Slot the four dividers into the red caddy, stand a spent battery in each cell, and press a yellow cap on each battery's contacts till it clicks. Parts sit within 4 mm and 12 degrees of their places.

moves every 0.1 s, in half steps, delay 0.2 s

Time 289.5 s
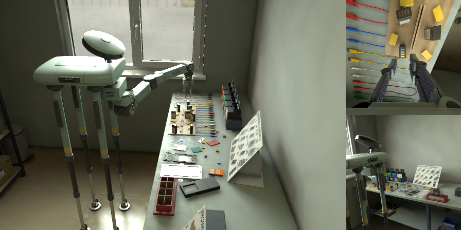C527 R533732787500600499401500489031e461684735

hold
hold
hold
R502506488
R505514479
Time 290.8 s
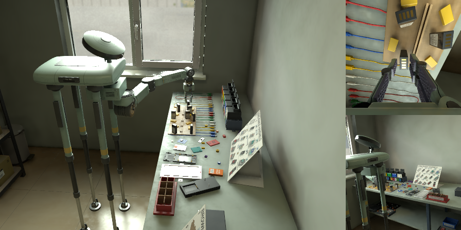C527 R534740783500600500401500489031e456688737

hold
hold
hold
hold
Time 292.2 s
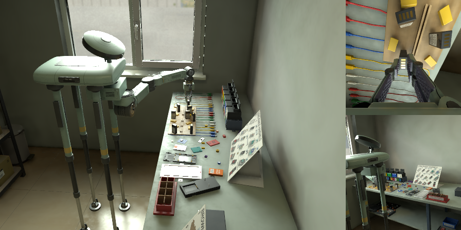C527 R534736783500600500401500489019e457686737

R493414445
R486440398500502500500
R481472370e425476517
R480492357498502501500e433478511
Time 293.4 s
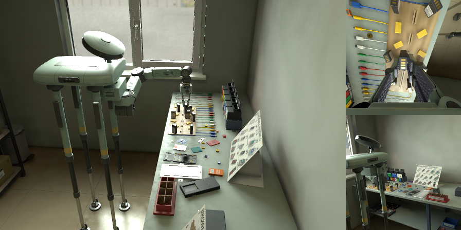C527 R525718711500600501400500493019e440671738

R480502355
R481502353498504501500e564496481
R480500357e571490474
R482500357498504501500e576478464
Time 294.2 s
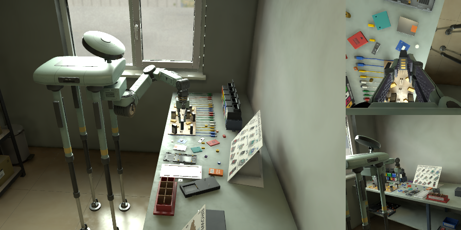C527 R516719649500600501400500498019e468663725

R482500357498504501500e601500408
R481500353e601506396
R481500353497504499500e595512385
R480502357e577504379
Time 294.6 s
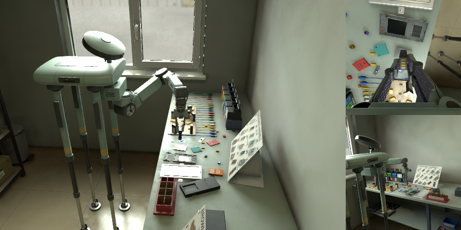C527 R512719618500600501400500500019e491664705

R481502355498504501500
R482500357e550494366
R481500359497502499500e547522363
R482500357497504499500e536526361
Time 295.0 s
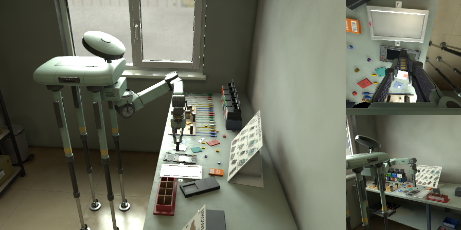C527 R508719588499600501400499503019e505663677

R482502357
R482502357499502498500
R481500355497502499500
R481500355497504499500
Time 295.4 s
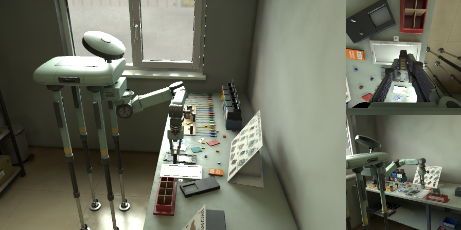C527 R504720554499600501400499505019e510666647

R481502355
R483502358
R484500362497502499500
R487502374
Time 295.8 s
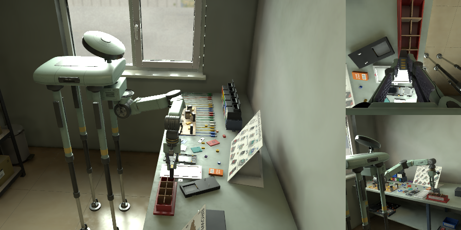C527 R500720526499600501400499507019e502669616

R487506391
R492510413
R497514449
R501516476
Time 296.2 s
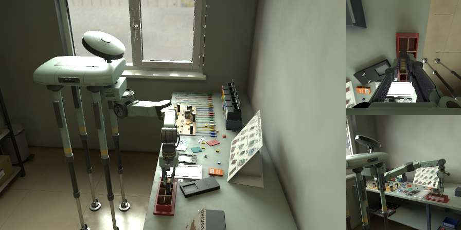C527 R496721502499600501400499508019e487673591

R505512491
hold
hold
hold
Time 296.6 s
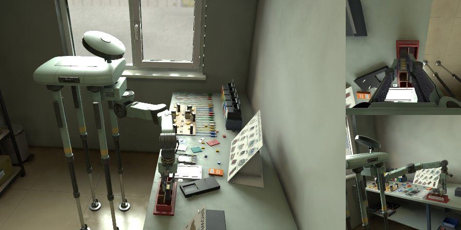C527 R497723500500600500400500508019e484675589

hold
R500506500
R498514501
R498522501
R500528500
R500536500
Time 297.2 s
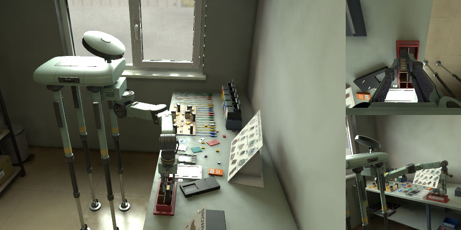C527 R497726500500600500400500507019e485676589

R500538500
R500536500
R500530500
R501524502
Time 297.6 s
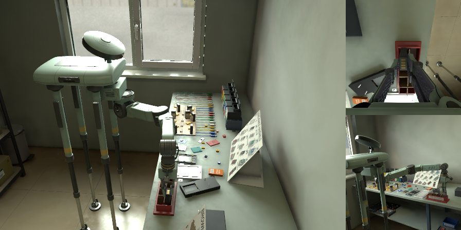C527 R496734500500600500400500508019e487680590

R501520502
R500514500
R500508500
R500504500
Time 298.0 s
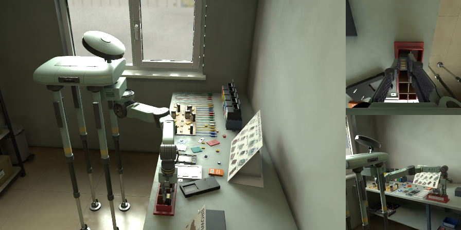C527 R497739500500600500400500507019e488682590

R500500500500502500510
R500500500500500500504
hold
hold
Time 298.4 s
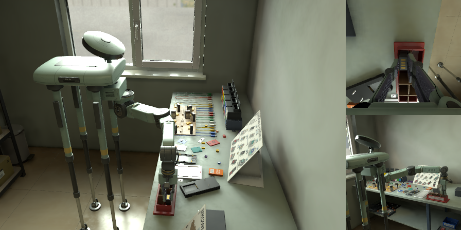C527 R497739500500600500400500508022e488682590

hold
hold
R500480500
R498458507
R499444537500494500500e524456538
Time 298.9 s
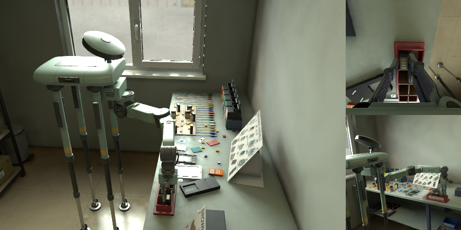C527 R497738500500600500400500507024e488681590

R501448575500488500507e552450576
R505464610500482500500
R504486630500480500500
R502496637503478501500
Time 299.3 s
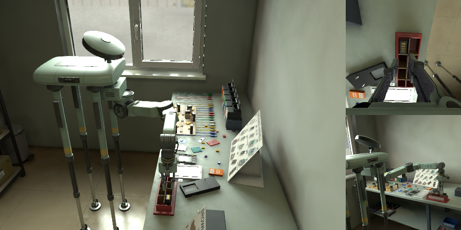C527 R497728514500600499400500500029e497672605

R500498637503476501500
R503500639501474502500
R502500641501472504500e534508635
R502500637503472503500e525518628
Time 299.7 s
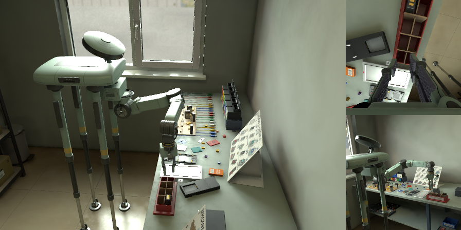C527 R497727544501600499402501483031e507666634

R502500637503472501500e509506632
R503500639501470502500
R502500637501470502500
R502500637503468501500
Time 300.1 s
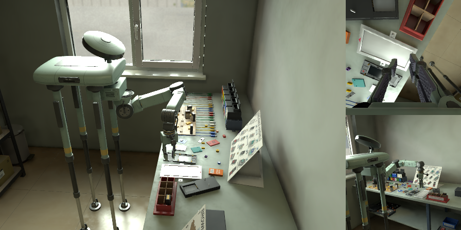C527 R497727573501600499407500462031e510667663

R501498639503468501500
R502498641503468501500
R504500640503466501500
R503500639501466502500
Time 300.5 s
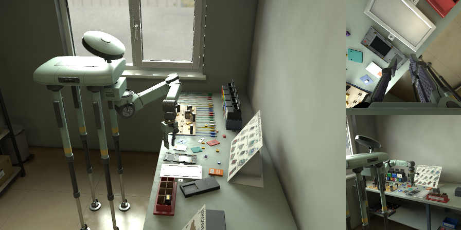C527 R498727602501600499418500442031e500666693

R503500639501468502500e404524628
R502500637503468501500e397528614
R503500639503468501500e378520606
R501498639501468502500e364510590
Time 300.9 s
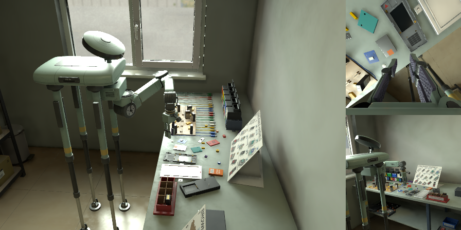C527 R498727631501600499434500425031e480670720

R501498639501468502500
R502498637502470499500
R504500636502472499500
R503500639503472501500
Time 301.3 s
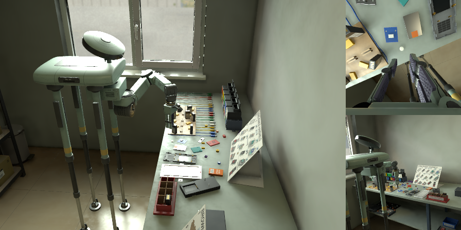C527 R498726660500600499453499412031e451675737

R504500640503474501500
R504498640502474499500e397514511
R502498641502476499500e405504503
R502500641502478499500e423494496
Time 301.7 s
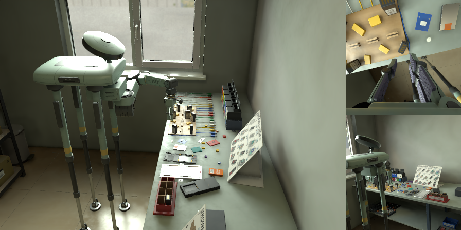C527 R499726693500600499473499404031e427680742

R503500639502480499500e434474490
R502500637502484499500e453482490
R502502630502488499500e468500495
R503514606
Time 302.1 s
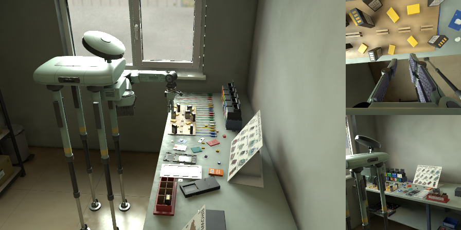C527 R499726719500600500485500401031e412678741

R502524581
R501528547
R501526523
R500516506
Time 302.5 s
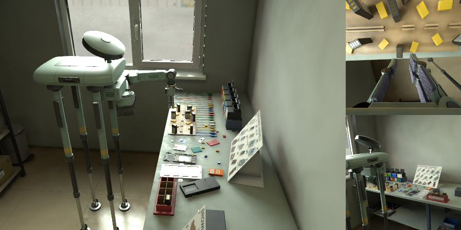C527 R499730736500600499487499401031e410681741

hold
R502500499
hold
hold
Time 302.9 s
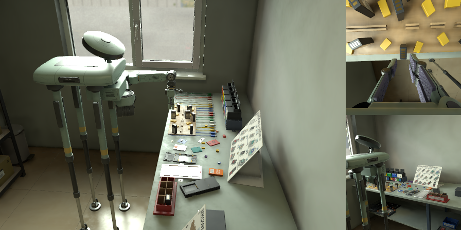C527 R499732737500600500487500401031e409682741

hold
R513504499
R525512497
R524528495
R516538498
